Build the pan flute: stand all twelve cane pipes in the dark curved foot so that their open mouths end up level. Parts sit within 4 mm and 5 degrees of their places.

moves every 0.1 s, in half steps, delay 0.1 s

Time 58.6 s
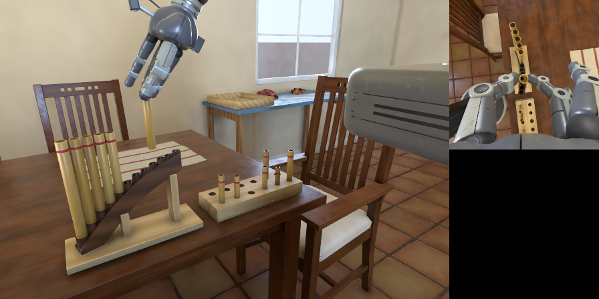C519 R455520395452585480462500593012t500480675i530595676m500515678r470599675e571411397

R461538482e458526515
R476532489e473522512
R489524494e482512506
R497516498e490506503
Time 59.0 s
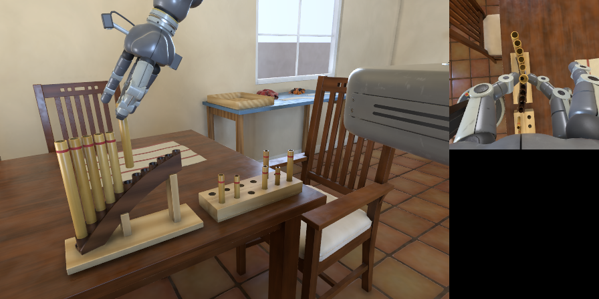C519 R448527391452585479460500592012t500480675i530595676m500515678r470599675e564415399

R498508499e496502502
Re500502500
hold
hold
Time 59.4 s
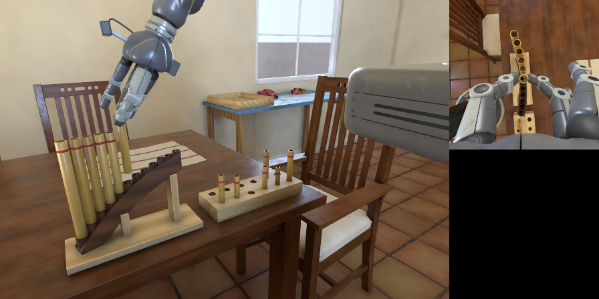C519 R447529391452585480460499592012t500480675i530595676m500515678r470599675e563417400

hold
hold
R497504500
R493506499
R494508501
